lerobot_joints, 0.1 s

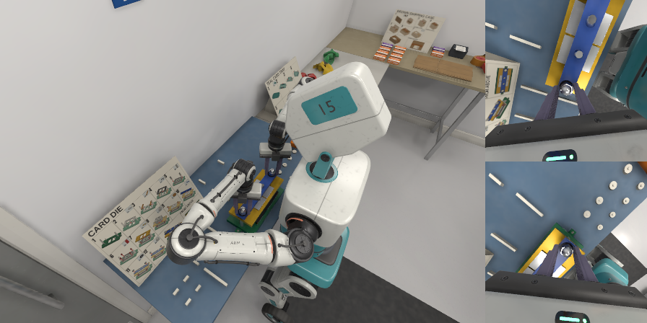R joints 110 39 -92 135 -71 87 -25, 279 -121 1014, 0 0 -100, -86 -50 0, 39. L joints 115 39 -97 134 110 -83 27, 289 123 1015, 0 0 -100, -90 -43 0, 39. Torso joints 374. Base. Camera 39 569 1896, 33 -57 -75, -86 -51 2
{"right_j1.pos": 110.1, "right_j2.pos": 39.1, "right_j3.pos": -92.1, "right_j4.pos": 135.2, "right_j5.pos": -71.3, "right_j6.pos": 86.5, "right_j7.pos": -25.1, "right_grip.pos": 30, "left_j1.pos": 114.8, "left_j2.pos": 39.3, "left_j3.pos": -97.3, "left_j4.pos": 133.7, "left_j5.pos": 109.7, "left_j6.pos": -83.3, "left_j7.pos": 27.2, "left_grip.pos": 30, "t1.pos": 374.0, "forward.pos": 0.0, "left.pos": 0.0, "turn_left.pos": 0.0}

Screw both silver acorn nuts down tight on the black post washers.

{"right_j1.pos": 107.0, "right_j2.pos": 39.2, "right_j3.pos": -89.0, "right_j4.pos": 135.2, "right_j5.pos": -72.2, "right_j6.pos": 88.9, "right_j7.pos": -53.0, "right_grip.pos": 30, "left_j1.pos": 117.4, "left_j2.pos": 38.9, "left_j3.pos": -99.9, "left_j4.pos": 133.7, "left_j5.pos": 110.7, "left_j6.pos": -81.3, "left_j7.pos": 55.0, "left_grip.pos": 30, "t1.pos": 373.7, "forward.pos": -0.1, "left.pos": 0.0, "turn_left.pos": 0.0}
